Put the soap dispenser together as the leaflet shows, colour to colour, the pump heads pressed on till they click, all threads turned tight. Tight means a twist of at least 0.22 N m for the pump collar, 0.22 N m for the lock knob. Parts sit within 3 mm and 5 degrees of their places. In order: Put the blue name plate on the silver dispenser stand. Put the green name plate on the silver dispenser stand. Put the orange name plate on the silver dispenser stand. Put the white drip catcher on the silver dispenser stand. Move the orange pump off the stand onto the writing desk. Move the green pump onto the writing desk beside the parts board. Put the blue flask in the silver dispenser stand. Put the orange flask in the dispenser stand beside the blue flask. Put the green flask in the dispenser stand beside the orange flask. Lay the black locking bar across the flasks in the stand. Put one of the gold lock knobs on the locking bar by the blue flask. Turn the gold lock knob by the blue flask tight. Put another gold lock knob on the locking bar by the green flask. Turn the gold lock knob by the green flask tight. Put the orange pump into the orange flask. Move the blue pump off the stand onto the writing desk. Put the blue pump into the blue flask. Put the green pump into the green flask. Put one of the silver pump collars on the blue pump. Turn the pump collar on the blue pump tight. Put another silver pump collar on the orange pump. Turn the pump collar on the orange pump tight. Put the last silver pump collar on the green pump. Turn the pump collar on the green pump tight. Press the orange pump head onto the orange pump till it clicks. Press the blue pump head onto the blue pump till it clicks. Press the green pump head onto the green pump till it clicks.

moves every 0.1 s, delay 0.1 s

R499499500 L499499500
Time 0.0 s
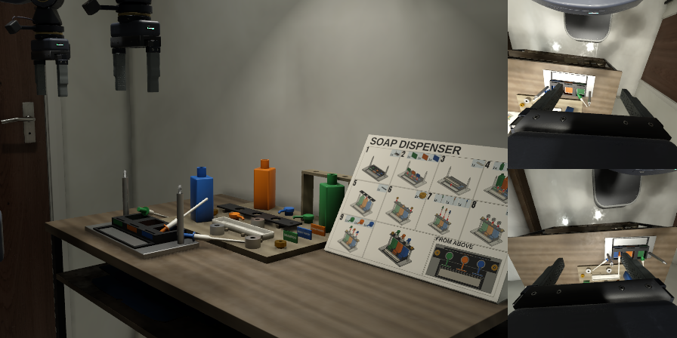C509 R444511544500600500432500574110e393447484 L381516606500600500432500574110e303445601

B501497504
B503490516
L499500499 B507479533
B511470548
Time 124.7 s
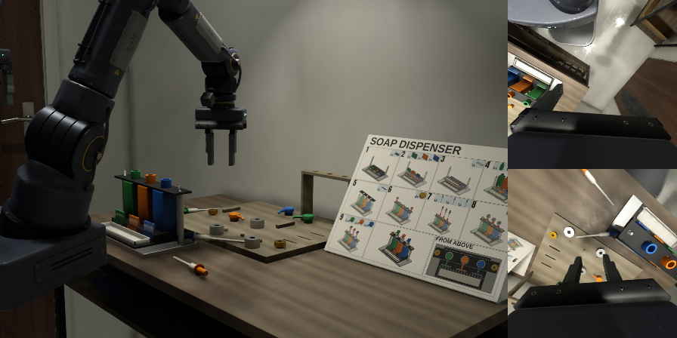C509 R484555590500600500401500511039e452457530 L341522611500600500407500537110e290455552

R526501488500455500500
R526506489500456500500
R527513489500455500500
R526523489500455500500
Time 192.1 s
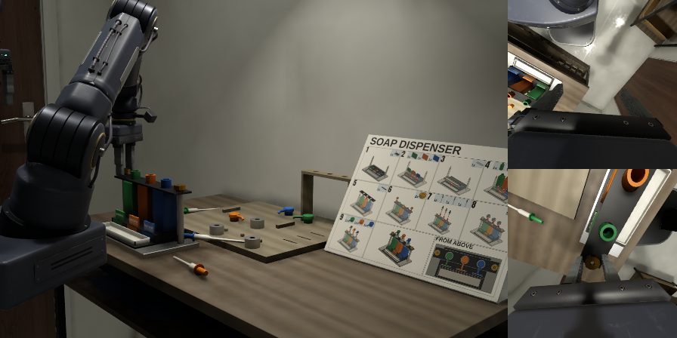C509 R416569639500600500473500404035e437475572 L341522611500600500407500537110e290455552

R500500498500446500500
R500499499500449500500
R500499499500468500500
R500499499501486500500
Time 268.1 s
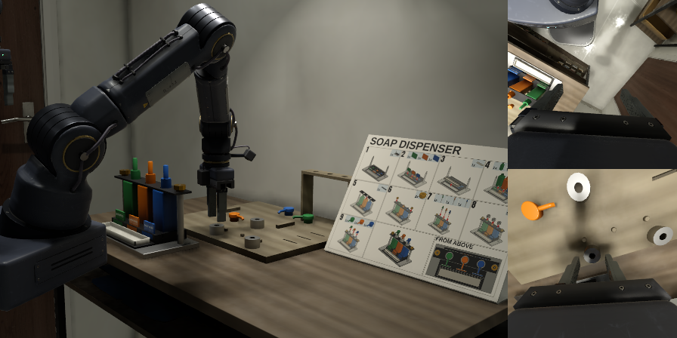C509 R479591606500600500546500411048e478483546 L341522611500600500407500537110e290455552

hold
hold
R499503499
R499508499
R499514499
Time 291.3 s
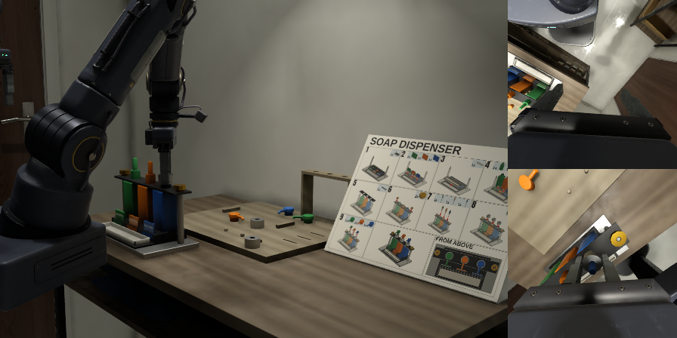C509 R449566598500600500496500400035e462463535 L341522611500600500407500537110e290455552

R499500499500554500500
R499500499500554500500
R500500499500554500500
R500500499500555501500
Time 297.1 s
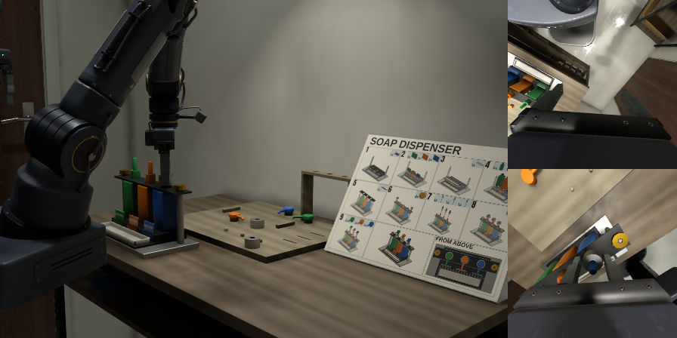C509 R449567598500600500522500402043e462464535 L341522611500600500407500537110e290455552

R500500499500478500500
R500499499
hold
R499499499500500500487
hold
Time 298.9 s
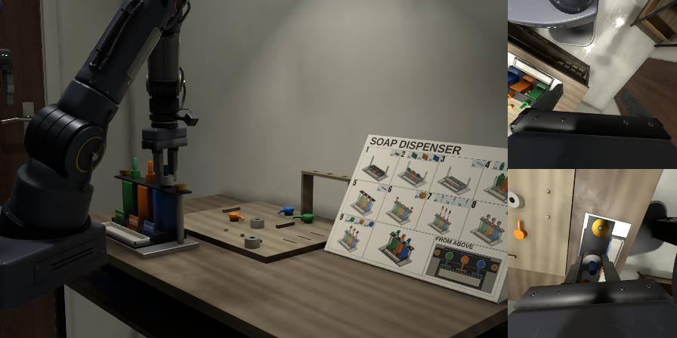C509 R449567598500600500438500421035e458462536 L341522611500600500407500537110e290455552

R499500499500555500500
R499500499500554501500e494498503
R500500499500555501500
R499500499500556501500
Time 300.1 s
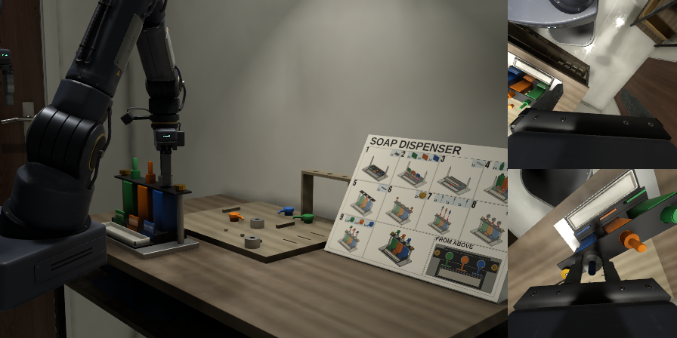C509 R449567598500600500488500599035e446457539 L341522611500600500407500537110e290455552

R499500499500555500500
R499500499500555500500
R499500499500555500500
R499500499500555500500e489498504
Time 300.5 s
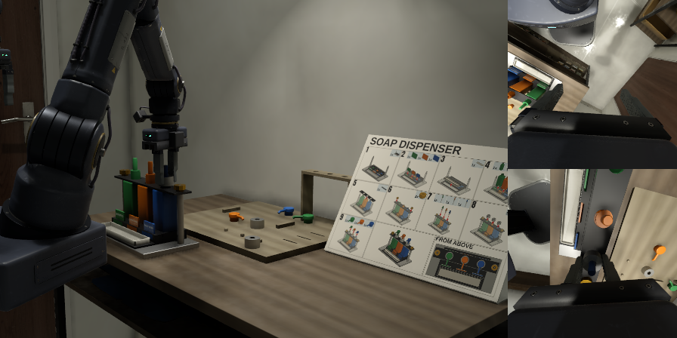C509 R449567598500600500561500579035e440456541 L341522611500600500407500537110e290455552

R499500499500555500500
R499500500500544500500
R499500500500522500500
hold
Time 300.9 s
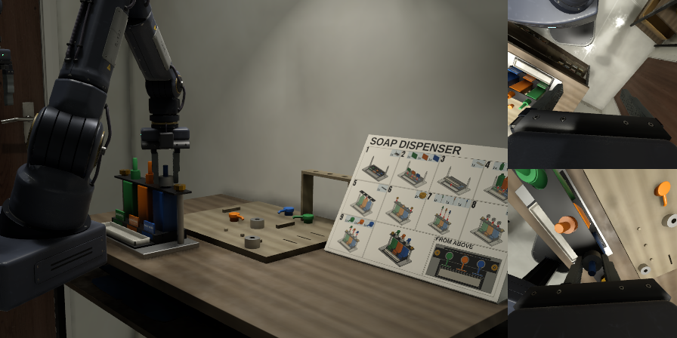C509 R449567598500600500598500518035e435455543 L341522611500600500407500537110e290455552

hold
R500499499500500500500
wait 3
R500499499500499500510
R500499499500499500509
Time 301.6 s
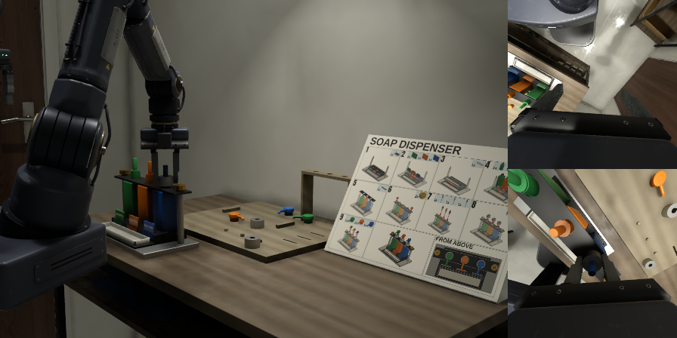C509 R449567598500600500599500511035e435455543 L341522611500600500407500537110e290455552

hold
R500499499500500500500
hold
hold
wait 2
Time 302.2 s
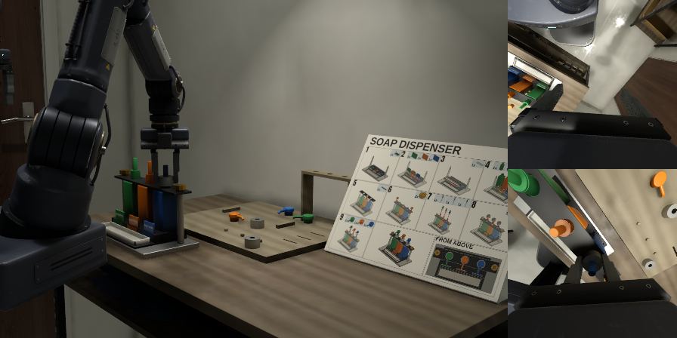C509 R449567598500600500599500512042e435455543 L341522611500600500407500537110e290455552

R500500499500499500500
R499500499500482500500
R499500499500460500500
R500499499500447500500
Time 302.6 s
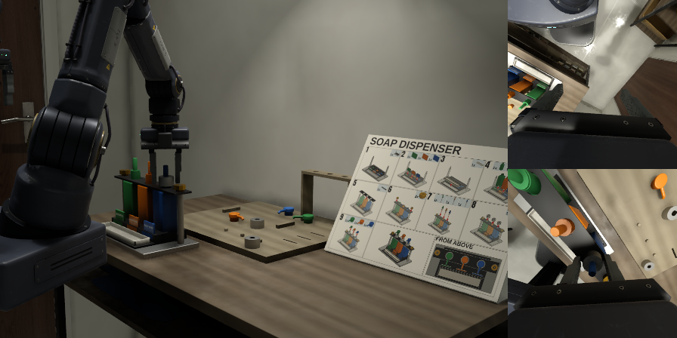C509 R449567598500600500598500520044e435455543 L341522611500600500407500537110e290455552

R500499499500444500500
R500500499500444500500
R500500499500443500500
R500499499500444501500
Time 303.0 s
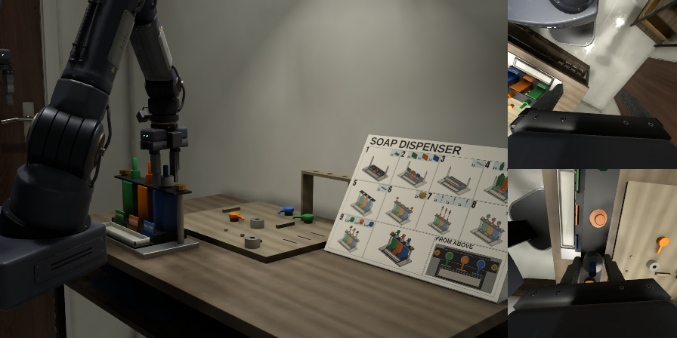C509 R449567598500600500555500583044e441456541 L341522611500600500407500537110e290455552

R500499499500445501500
R500500499500443500500
R500500499500444500500
R500499499500443500500
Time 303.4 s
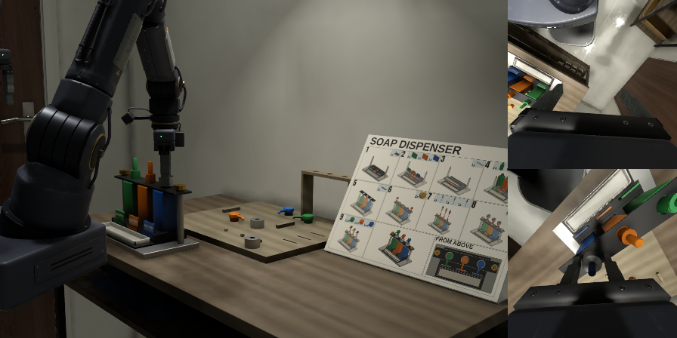C509 R449567598500600500480500598044e446457539 L341522611500600500407500537110e290455552

R500499500500444500500
R500499499500443500500
R499500499500444500500
R500500499500444500500
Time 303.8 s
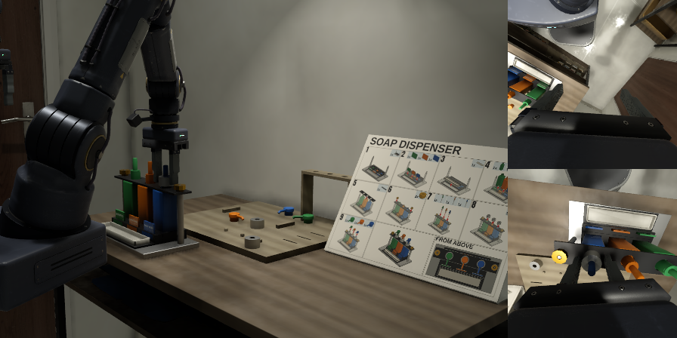C509 R449567599500600500415500553044e451459538 L341522611500600500407500537110e290455552

R500500499500443500500
R500499499500443500500
R499499499500444500500
R499499499500444500500
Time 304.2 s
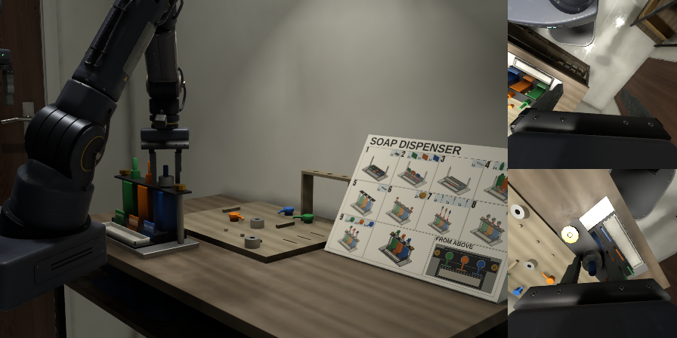C509 R449567599500600500403500477044e455460537 L341522611500600500407500537110e290455552

R500500499500445500500
R500500499500444500500
R500500499500445500500
R500499499500462500500
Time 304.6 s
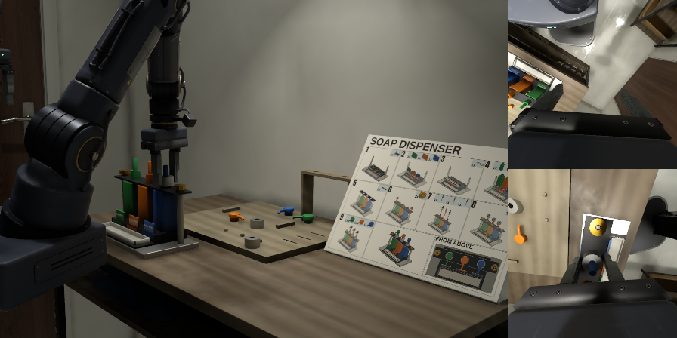C509 R449567598500600500450500414044e459462536 L341522611500600500407500537110e290455552

hold
R500499500500497500500
R500499499500500500481
hold
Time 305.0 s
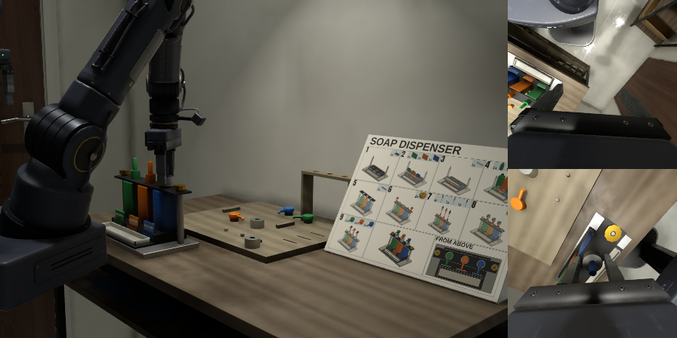C509 R449567598500600500481500402044e461463536 L341522611500600500407500537110e290455552

hold
hold
hold
hold
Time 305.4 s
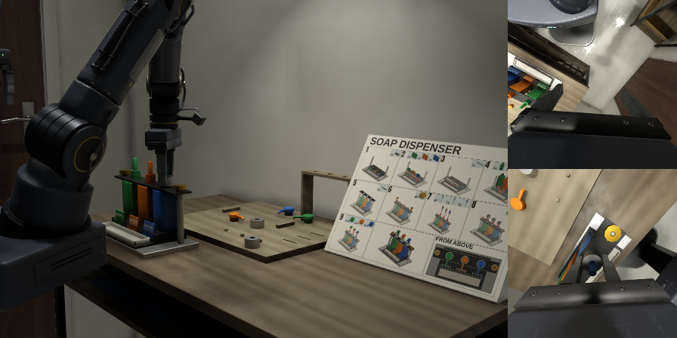C509 R449567598500600500481500402035e461463536 L341522611500600500407500537110e290455552

R499500500500501500500
R499500500500517500500e501500500
R500500499500537500500
R500500499501550500500
R499500499501552500500
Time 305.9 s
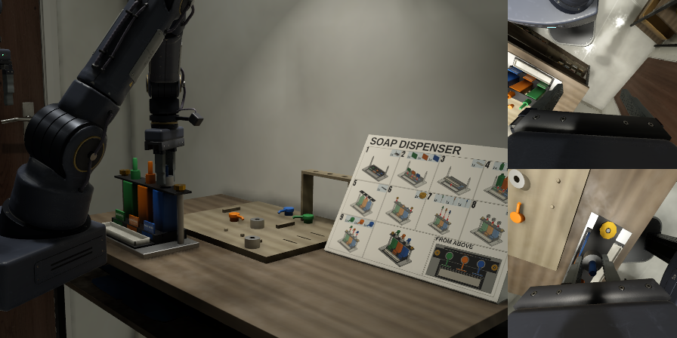C509 R449567598500600499458499409035e460463536 L341522611500600500407500537110e290455552

R499500499500553500500
R500500500500553500500
R500500499500552500500
R499500499500553500500
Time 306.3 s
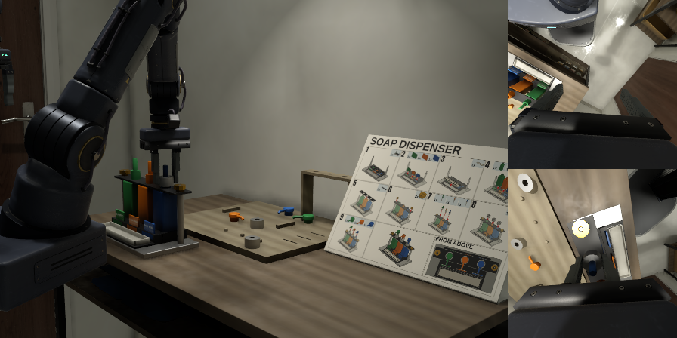C509 R449567598500600500407500462035e456461537 L341522611500600500407500537110e290455552

R499500499500554500500
R499500499500553500500
R499500499500554500500
R499500499500554500500
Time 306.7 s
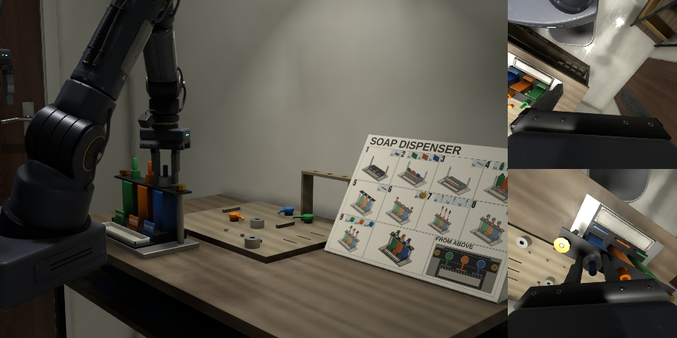C509 R449567599500600500406500535035e452459538 L341522611500600500407500537110e290455552

R499500499500553500500
R499500499500553500500
R499500499500553500500
R499500499500553500500
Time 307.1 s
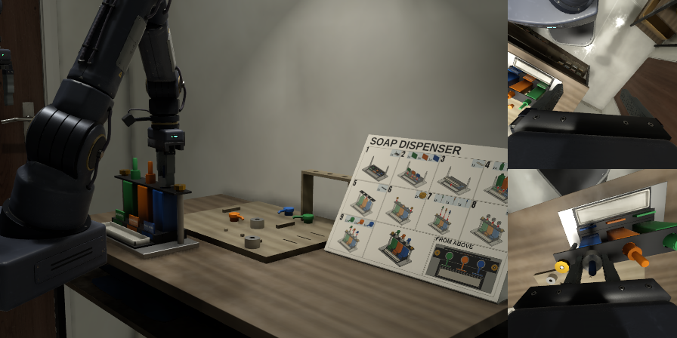C509 R449568598500600500456500590035e448458539 L341522611500600500407500537110e290455552

R499500499500553500500
R499500499500551500500
R499500499500542500500
R499500499500530501500
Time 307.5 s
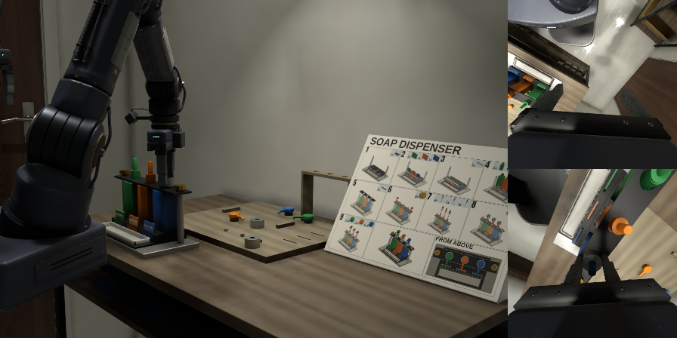C509 R449568598501600500530500596035e443456541 L341522611500600500407500537110e290455552

R499500500500522501500
R499500500500519500500
R499500500500513500500
hold
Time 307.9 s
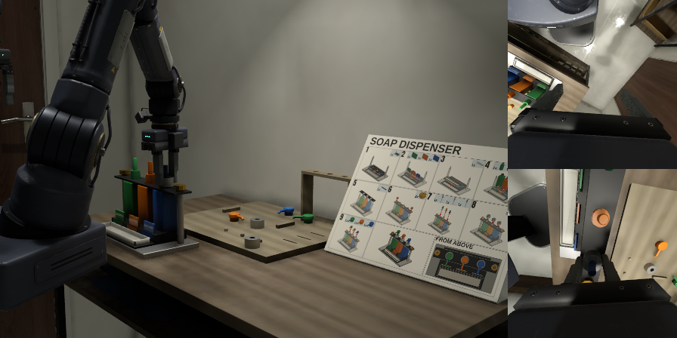C509 R449568598500600500561500579035e440456542 L341522611500600500407500537110e290455552

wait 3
R499500499500501501510
R499500499500501501509
hold
R499500499500501500500
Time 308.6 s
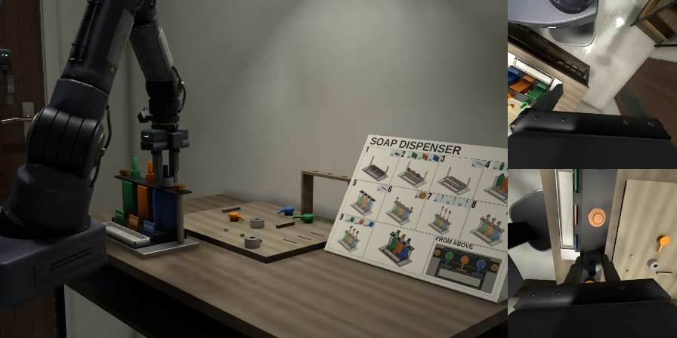C509 R449568598500600500565500576035e440456542 L341522611500600500407500537110e290455552

hold
hold
hold
hold
R500496500
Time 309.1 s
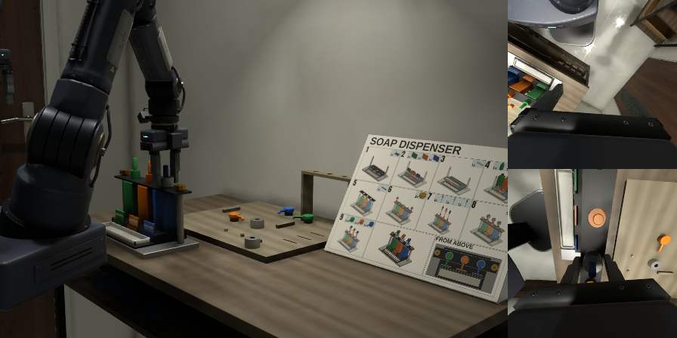C509 R449568598500600500566500575044e440456542 L341522611500600500407500537110e290455552

R500491499500499500500
R502482498500495500500
R504473497500489500504
R508466496500479500500
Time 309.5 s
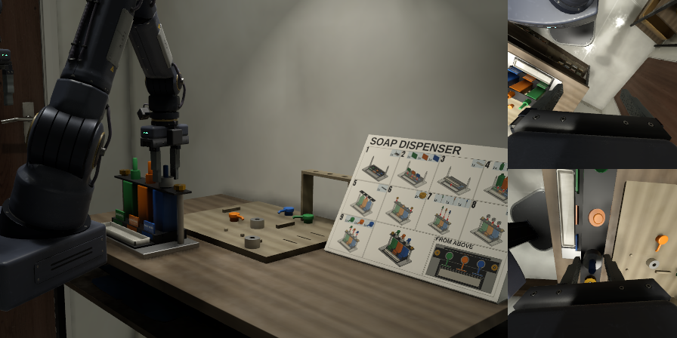C509 R449564598500600500564500577044e440455539 L341522611500600500407500537110e290455552

R512464495500471500500
R516469494500463500500
R518478492500458500500
R519488492500455500500
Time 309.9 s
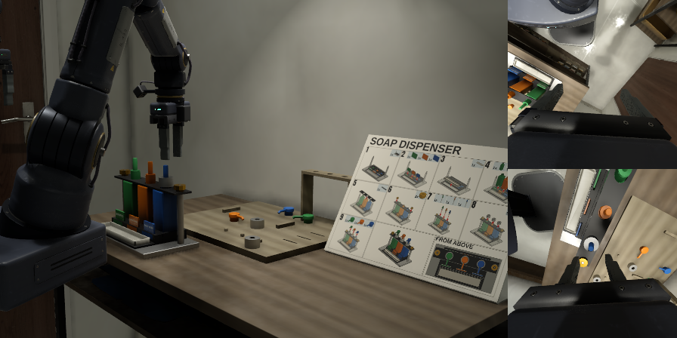C509 R454551597500600500530500595048e443453530 L341522611500600500407500537110e290455552

R519496492500455500500
R518499492499454500500
R518500492500454500500
R519500492500454500500
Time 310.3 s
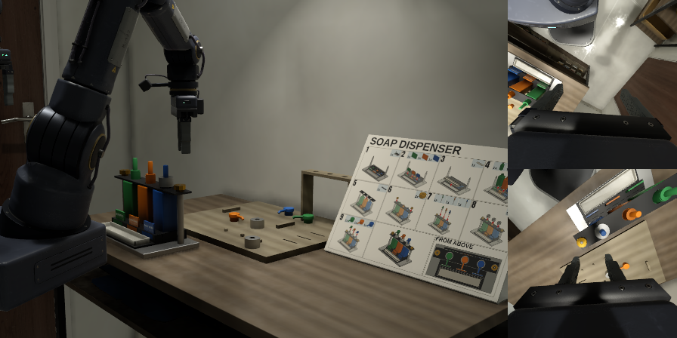C509 R462548594500600500467500594048e447454526 L341522611500600500407500537110e290455552

R519500492500454500500
R519499492500454500500
R518499492500454500500
R518499491500453500500
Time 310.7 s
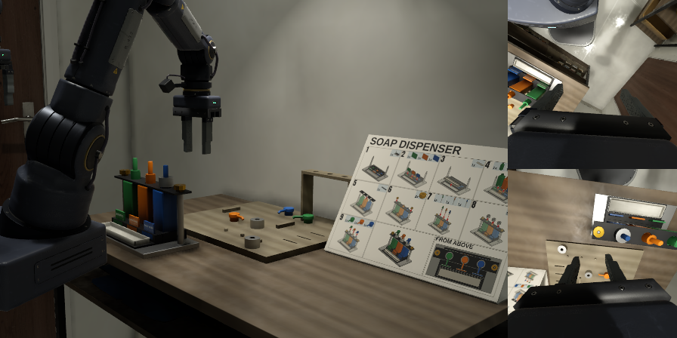C509 R470548591500600500417500555048e450455524 L341522611500600500407500537110e290455552

R519500491500453500500
R519499492500454500500
R519499492500454500500
R518500492501454500500
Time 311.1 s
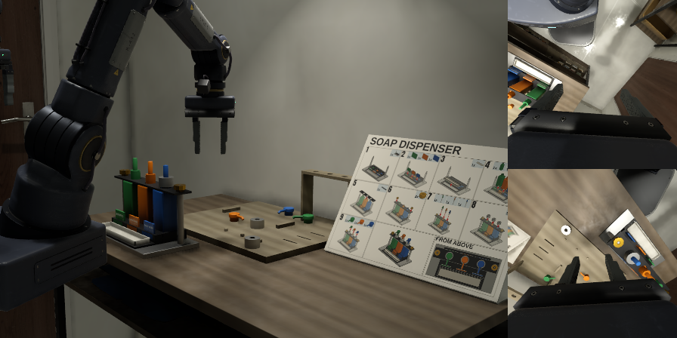C509 R478548588500600500400500492048e452455522 L341522611500600500407500537110e290455552

R519501492501453500500
R518506492500454500500
R518514492500454499500
R518526492500453500500
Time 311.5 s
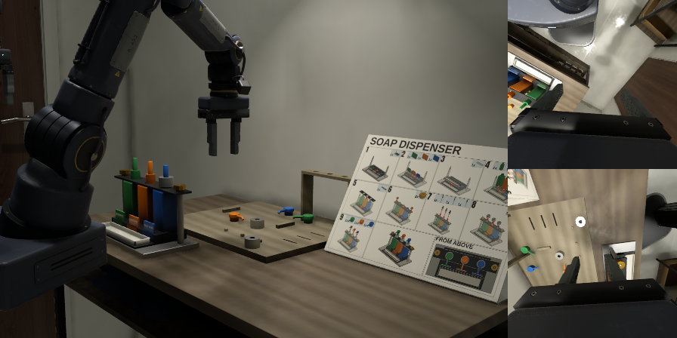C509 R485549585499600500425499434048e455457521 L341522611500600500407500537110e290455552

R518536492500453500500
R518546492500454500500
R518552492501454500500
R517553492501457500500
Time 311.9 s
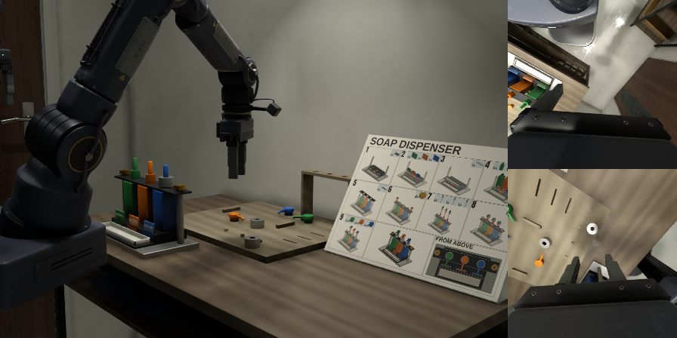C509 R493563582499600499482499402048e462461526 L341522611500600500407500537110e290455552

R515550493501461499500
R512543495501470499500
R508535496501478500500
R504524498500488500500
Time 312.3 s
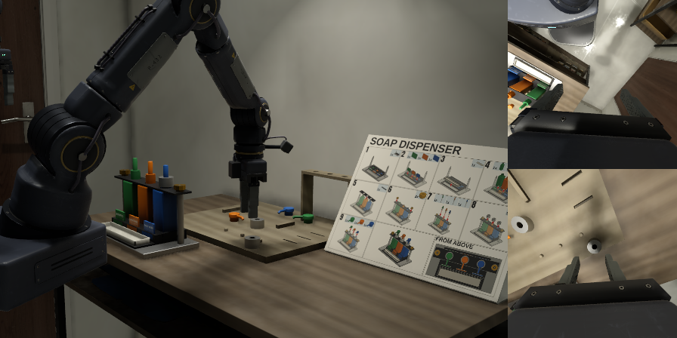C509 R500584580500600500536500407048e473470531 L341522611500600500407500537110e290455552

R501514498500495500500
R500505499
hold
hold
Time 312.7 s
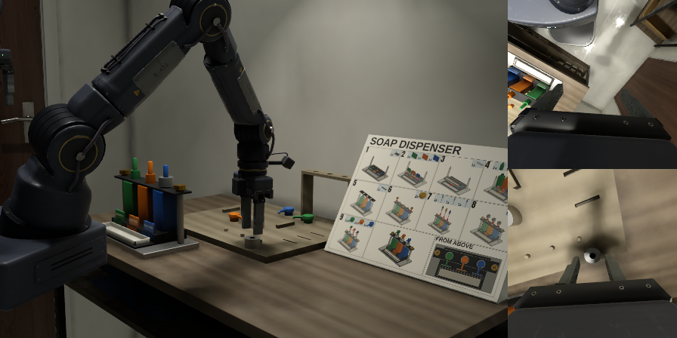C509 R501592579499600500546500411048e476474533 L341522611500600500407500537110e290455552

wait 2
R500503499500500499500
R500508499
R499514499
R500517499
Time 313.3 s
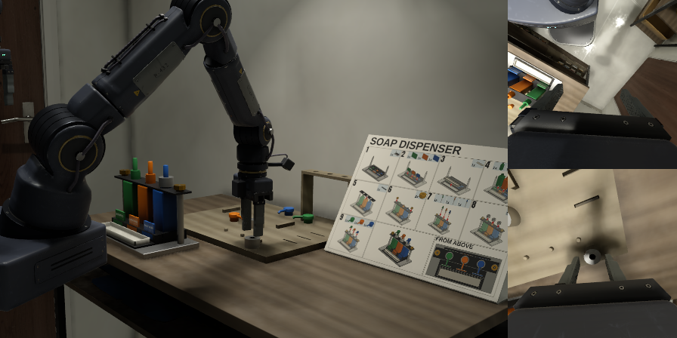C509 R501593579500600500546500411048e477475534 L341522611500600500407500537110e290455552

R500515500
R500510500
hold
hold
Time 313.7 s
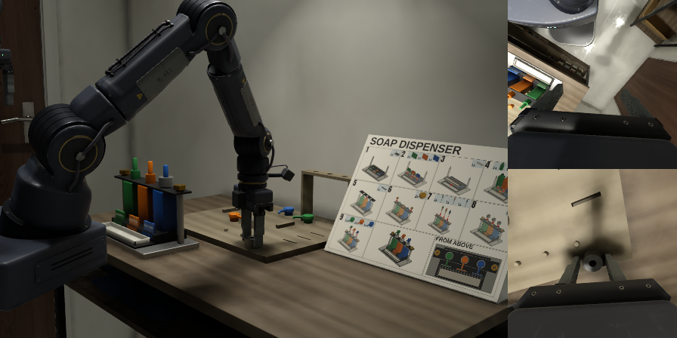C509 R501599579500600500546500411048e479479537 L341522611500600500407500537110e290455552

R499499499
R499499499500500500483
hold
hold
hold
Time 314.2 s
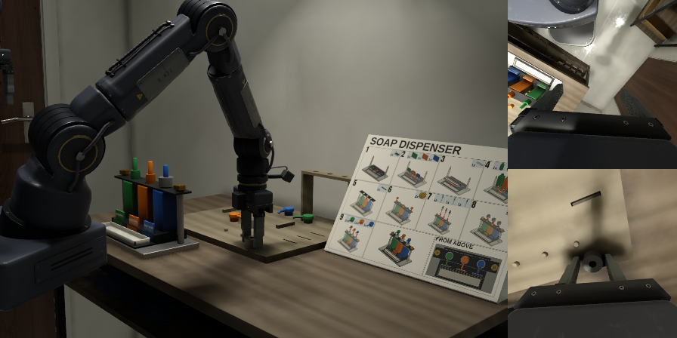C509 R501599579500600500546500411048e479479537 L341522611500600500407500537110e290455552

hold
hold
R499499499500500500495
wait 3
R499496500
R498490501
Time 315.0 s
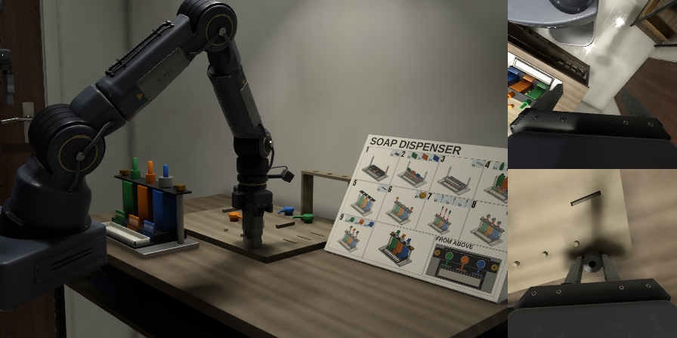C509 R501599579500600500546500411035e479479537 L341522611500600500407500537110e290455552

R494479503501498500500
R490469504
R484457507500497500500
R480449509499496500500
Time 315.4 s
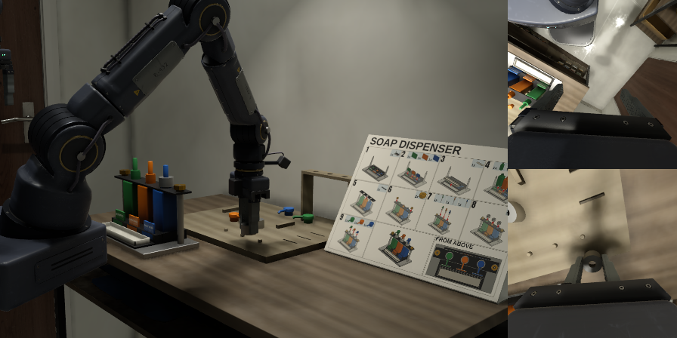C509 R498590581500600501547500412035e476474534 L341522611500600500407500537110e290455552

R476446512500494500500
R471448514500494500500
R465455517500493500500
R460462521499492500500
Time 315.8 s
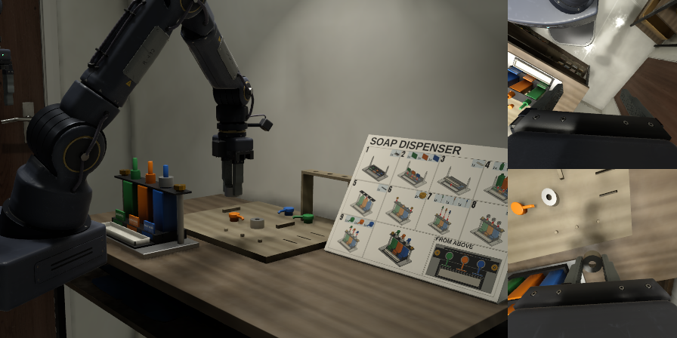C509 R488568586500600500554500416035e466464527 L341522611500600500407500537110e290455552

R454471524500490501500
R450477526500489501500
R446479528500488500500
R446480528500488500500
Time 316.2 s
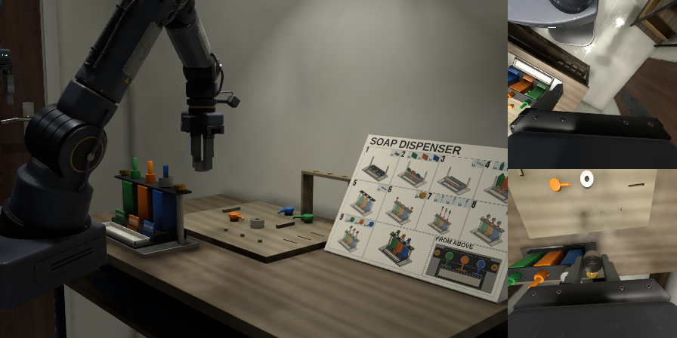C509 R469557596500600500566500425035e460461528 L341522611500600500407500537110e290455552

R445479528500488500500
R449481526500489500500
R453485524500490501500
R463492519500493501500
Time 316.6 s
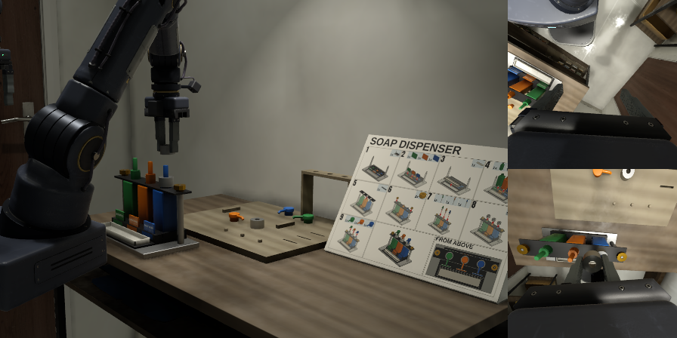C509 R447549608501600500578499437035e457460535 L341522611500600500407500537110e290455552

R475500513501495500500
R485506508501497500500
R493510503
R498511500
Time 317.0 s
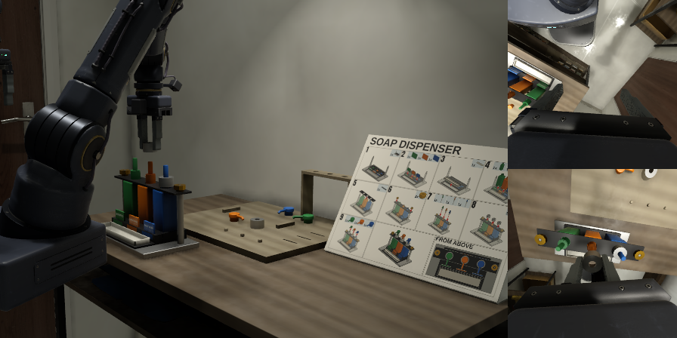C509 R437549613500600500581500442035e455462542 L341522611500600500407500537110e290455552

R500510498
R501507498
hold
R500500499
